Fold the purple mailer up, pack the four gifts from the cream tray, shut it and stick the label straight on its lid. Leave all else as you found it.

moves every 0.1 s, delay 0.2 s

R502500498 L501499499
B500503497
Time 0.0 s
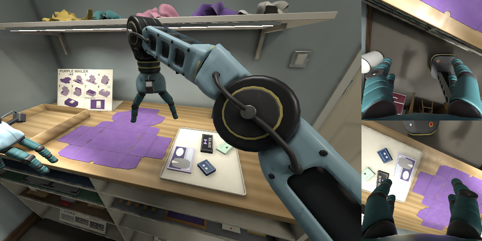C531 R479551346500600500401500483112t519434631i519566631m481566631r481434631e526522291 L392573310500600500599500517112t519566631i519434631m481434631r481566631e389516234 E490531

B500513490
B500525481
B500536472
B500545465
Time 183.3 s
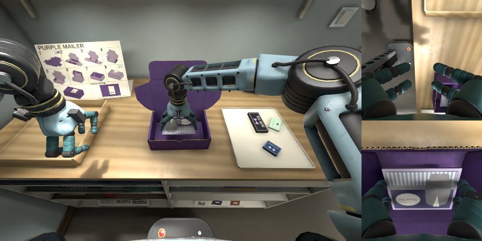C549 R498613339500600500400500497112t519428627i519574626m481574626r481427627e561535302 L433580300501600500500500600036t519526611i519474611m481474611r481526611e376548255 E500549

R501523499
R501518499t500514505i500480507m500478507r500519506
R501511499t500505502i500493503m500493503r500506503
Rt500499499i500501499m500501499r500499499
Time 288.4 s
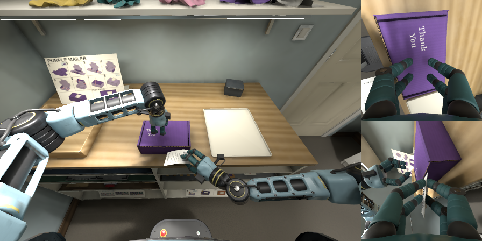C549 R506625313431526568517597480000t518501628i519515629m481508630r481496630e613578270 L476617346499598522517479596026t519519631i519476632m481476632r481519631e410564296 E500549

R486449513502507495500e487481529 L442483529495532510500
R477461525503514490500e463490551 L443484528495531510500
R467478536503520486500 L448485525496528509500
R462491543503523484500 L456488521496523508500
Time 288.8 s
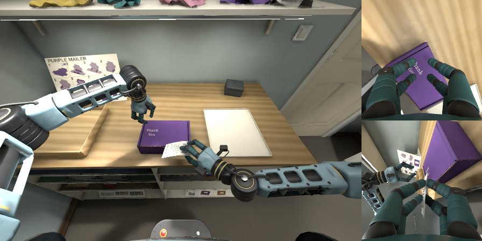C549 R505608315434527570518596480000t518501628i519515629m481508630r481496630e614571273 L456611356494599516553490584022t519519631i519481631m481480631r481519631e404559294 E500549

R460498546503525483500 L471492513498515506500
R459501547503526483500 L486495505
R459501547503526483500
R460501546503526483500
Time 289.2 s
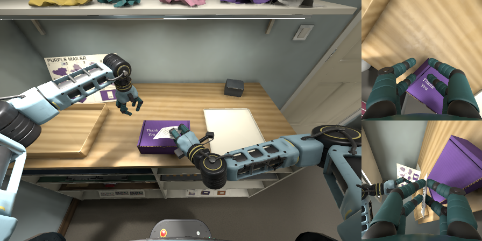C549 R494603329457533584529593478000t518501628i519515629m481508630r481496630e592572292 L441607363490599513575499566022t519519631i519481631m481480631r481519631e404555293 E500549

R463501542503524485500
R468501537503521487500 L501500499500500500500
R479500523502514491500
R490500511
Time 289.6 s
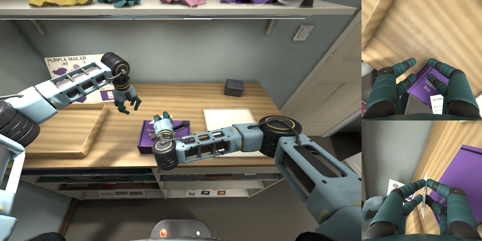C549 R481604346491535593540587471000t518501628i519515629m481508630r481496630e562574301 L440606364489598513576500565022t519519631i519481631m481480631r481519631e404555293 E500549

R498499502501502499500
hold
Rr500513493
hold
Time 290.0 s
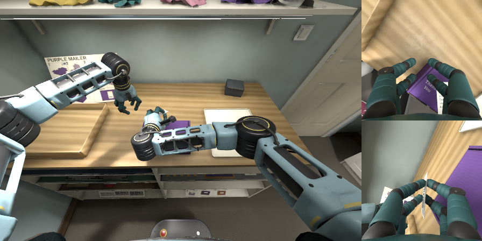C549 R476604352505534594543584467000t518501628i519515629m481508630r481496630e549574300 L440607364489598513576500565022t519519631i519481631m481480631r481519631e404555293 E500549

B499502497
B497509489
B495518478
Rt500501500 B492527466
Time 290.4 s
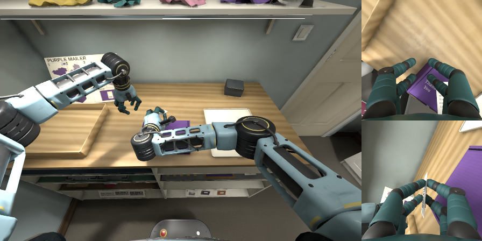C549 R476604352505534594543584468000t518501628i519515629m481508630r481496630e549574300 L440607364489598513576500565022t519519631i519481631m481480631r481519631e404555292 E500549

B489536456
B487543447
Rt500502499 B486549439
B485555432
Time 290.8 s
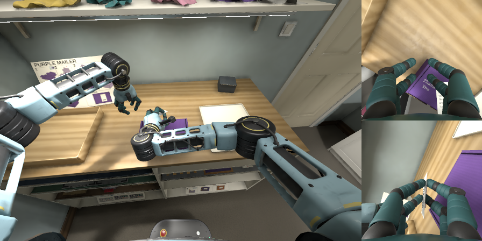C549 R476604352504534594543584468000t518500629i519515629m481508630r481496630e548574298 L440606364488598513576500565022t519519631i519481631m481480631r481519631e402555294 E500549

B485559428
B484561426
B484561425
B484560426
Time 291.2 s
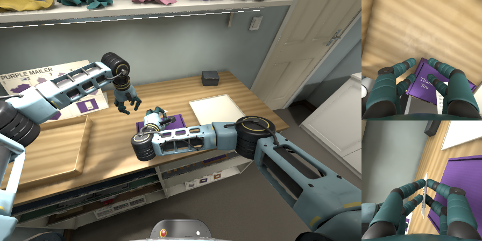C549 R476604352504534594543584468000t518501629i519515629m481508630r481496630e548574298 L440606364489598513576500565022t519519631i519481631m481480631r481519631e402555295 E500549

B485557429
R502500500 B486553434
B487547441
B488541450
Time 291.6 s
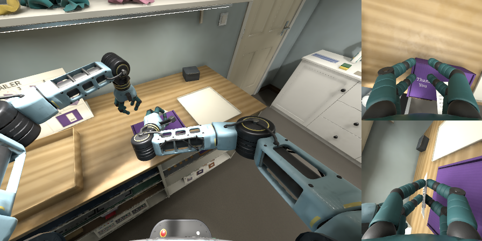C549 R476604353505534594543584468000t518501629i519515629m481508630r481496630e550574300 L440607364489598513576500565022t519519631i519481631m481480631r481519631e404555293 E500549

B490533459
B493524470
B495515481
hold
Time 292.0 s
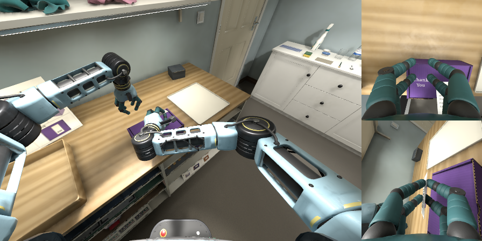C549 R477604353505534594543584468000t518501629i519515629m481508630r481496630e550574300 L441607364489598513576500565022t519519631i519481631m481480631r481519631e405555294 E500549

hold
hold
hold
hold
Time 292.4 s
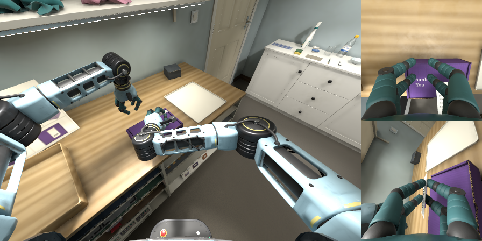C549 R477604353505534594543584468000t518501629i519515629m481508630r481496630e550574300 L441607364489598513576500565022t519519631i519481631m481480631r481519631e405555293 E500549

R499509500499500499500 L500502499
R499520502498499498500m500488494 L502505500
R500528504497499497500 L504508502
R499530504496499497500 L505510503
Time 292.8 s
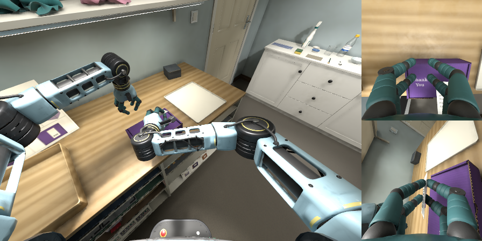C549 R476605353505534594543584467000t518501629i519515629m481508630r481496630e549574300 L440607364489598513576500565022t519519631i519481631m481480631r481519631e404555293 E500549

R499527503496499497500 L505511503500499500500
R499523501497499498500 L504512502
R501519500498499498500 L504512502
R501517498498499499500 L504511502
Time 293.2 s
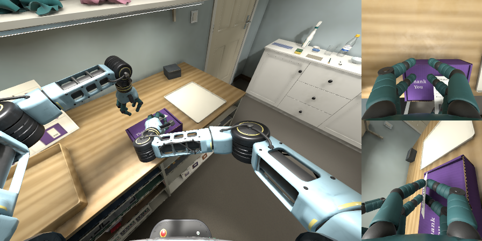C549 R475615354505538593546581464000t518501629i519515629m481508630r481496630e547577298 L441610365489598513576500565022t519519631i519481631m481480631r481519631e405557293 E500549

R502516498498500499500 L504508502
R501514498498500499500 L503506501
R501510499
hold
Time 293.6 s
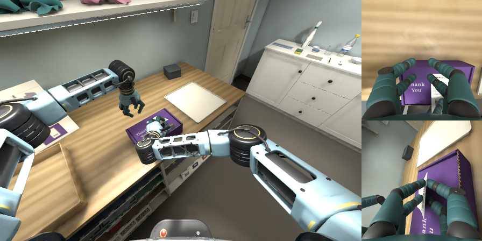C549 R475621354505540592548579463000t518501629i519515629m481508630r481496630e546580297 L442614366489599513576500565022t519519631i519481631m481480631r481519631e407558294 E500549

Ri500498500 L501500499
hold
hold
Ri500497499
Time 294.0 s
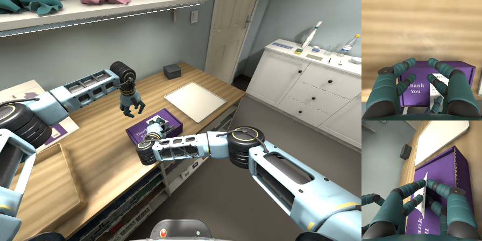C549 R475624354506541591549579462000t518501629i519515629m481508630r481496630e546581296 L442615367489599513576500565022t519519631i519481631m481480631r481519631e407559294 E500549

hold
R502499499 L502499498
hold
hold
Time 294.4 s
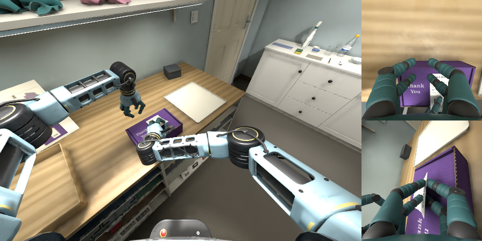C549 R475624354506541591549578462000t518501629i519515629m481508630r481496630e546581296 L442615367489599513576500565022t519519631i519481631m481480631r481519631e407559294 E500549

R502499499
hold
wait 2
L517504506
R501499498 L532509513
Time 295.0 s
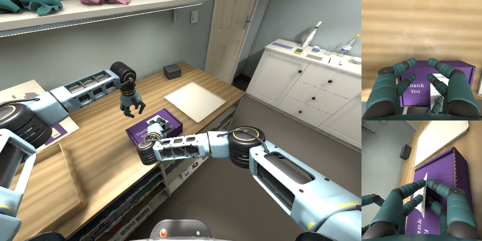C549 R476624354506541591549578462000t518501629i519515629m481508630r481496630e546581297 L443615366489599513576500565022t519519631i519481631m481480631r481519631e407559294 E500549

L543514517
L543516517
L532518511
L518519505
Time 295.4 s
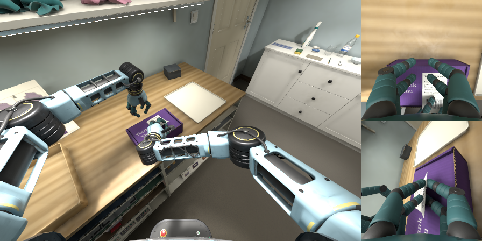C549 R476624354506541591549578462000t518501629i519515629m481508630r481496630e546581297 L451618370489599513576500565022t519519631i519481631m481480631r481519631e416560298 E500549

L508518500
L503516498
L502513498
L501509499
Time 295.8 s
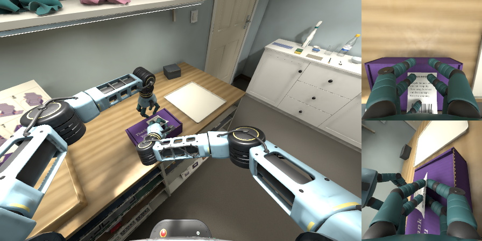C549 R476624354506541591549579462000t518501629i519515629m481508630r481496630e546581296 L458624373489599512576501565022t519519631i519481631m481480631r481519631e424562301 E500549

L501507499
L501507499
Rt500501500 L501508499
Lm500501500
